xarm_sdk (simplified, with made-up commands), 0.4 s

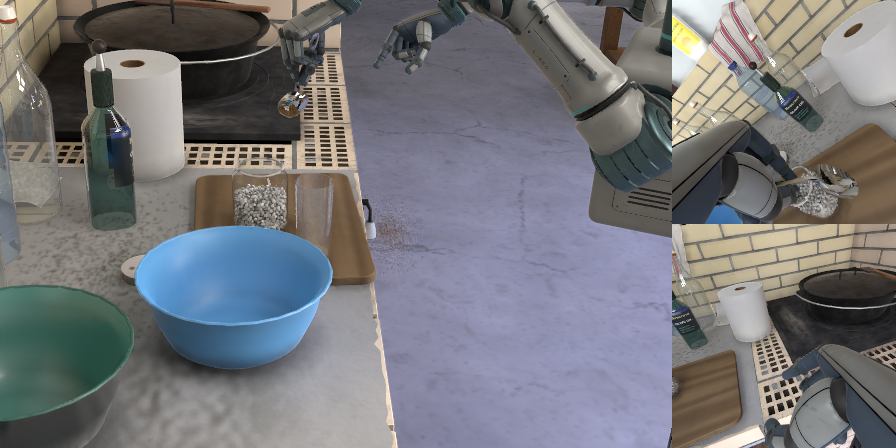R 567 -252 198, 1 69 -73, 98 -14 -12, 19, tips 15 28 122, 21 95 122, 5 29 74, -8 26 66, -19 29 67. L 638 59 257, -1 11 -99, -77 -63 -7, 0, tips 15 -40 123, 21 -51 119, 5 -30 71, -9 -20 80, -19 -31 86. Camera -33 1489 792, 34 -82 -46, -92 -40 3
right.set_servo_cartesian([567.1, -251.5, 198.3, -170.9, -42.6, 75.7])
right.set_gripper_position(176)
right.move_thumb(15.1, 27.5, 121.8)
right.move_index(21.3, 95.0, 121.6)
right.move_middle(5.3, 28.6, 73.8)
right.move_ring(-8.0, 26.2, 66.5)
right.move_little(-18.7, 28.5, 66.6)
left.set_servo_cartesian([638.2, 59.3, 257.4, -176.2, 5.1, -50.2])
left.set_gripper_position(0)
left.move_thumb(15.0, -40.0, 122.9)
left.move_index(21.3, -50.7, 119.3)
left.move_middle(5.1, -29.7, 71.4)
left.move_ring(-8.8, -20.4, 80.2)
left.move_little(-19.5, -31.1, 85.9)

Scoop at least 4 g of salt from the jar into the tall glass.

right.set_servo_cartesian([567.2, -250.8, 198.9, -170.9, -42.5, 75.7])
right.set_gripper_position(174)
right.move_thumb(15.5, 27.9, 121.3)
right.move_index(21.3, 94.4, 122.1)
right.move_middle(5.3, 28.6, 73.7)
right.move_ring(-8.7, 26.2, 68.6)
right.move_little(-16.2, 28.8, 64.4)
left.set_servo_cartesian([645.6, 154.7, 258.3, -176.4, 9.0, -62.6])
left.move_thumb(15.4, -46.9, 120.0)
left.move_index(20.2, -43.7, 116.4)
left.move_middle(6.1, -27.6, 78.4)
left.move_ring(-7.2, -17.7, 71.9)
left.move_little(-16.5, -30.1, 82.9)
